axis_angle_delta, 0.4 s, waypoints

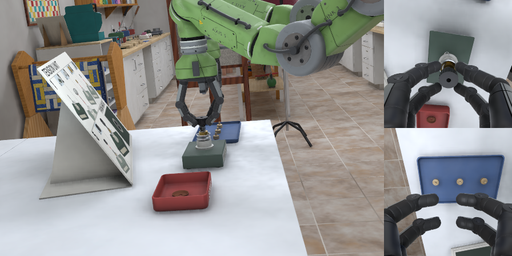R 502 -382 1022, 0 0 -100, 0 100 0, 21, tips 19 -19 131, 18 18 130, -18 19 131, -18 -18 131. L 503 -121 1012, -1 0 -100, -99 -12 1, 18, tips 18 17 146, 18 -17 147, -18 -17 146, -18 17 147. Base. Camera 356 984 1262, 15 -96 -24, -99 -13 -10

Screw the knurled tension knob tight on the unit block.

right position: 0.0 0.0 0.0; rotation: -1.00 -0.05 0.02 0.1; gripper: 2.1; thumb: 0.0 0.0 0.0; index: 0.0 0.0 0.1; middle: 0.0 0.0 0.0; ring: 0.0 0.0 0.0
left position: -0.1 0.0 -0.1; rotation: 0.05 0.06 -1.00 1.0; gripper: 1.2; thumb: 0.0 -0.5 0.0; index: 0.0 0.5 0.0; middle: 0.0 0.4 0.0; ring: 0.0 -0.5 0.0
base: 0.0 0.0 0.0
